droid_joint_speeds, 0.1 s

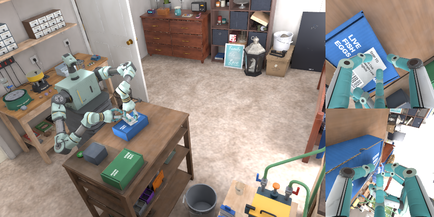R joints 50 40 -43 126 93 -66 32, 473 -21 973, 32 85 -42, 38 29 88, 26, tips 0 -21 146, 18 10 147, -18 11 146. L joints 108 9 -102 77 -108 96 33, 573 -4 963, 16 -2 -99, 98 -8 16, 37, tips 0 27 147, 23 -14 147, -23 -14 147. Torso joints 281. Base. Camera 1632 -947 2053, -51 62 -60, 83 55 -13

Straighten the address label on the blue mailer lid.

[0.01, -0.01, 0.00, -0.01, 0.00, 0.00, 0.01, 0.82, 0.000, 0.000, 0.000, 0.000, 0.000, 0.000, 0.000, 0.000, 0.000, 0.00, 0.00, 0.00, 0.00, 0.00, 0.00, 0.00, 0.73, 0.000, 0.000, 0.000, 0.000, 0.000, 0.000, 0.000, 0.000, 0.000, 0.000, 0.000, 0.000, 0.00]
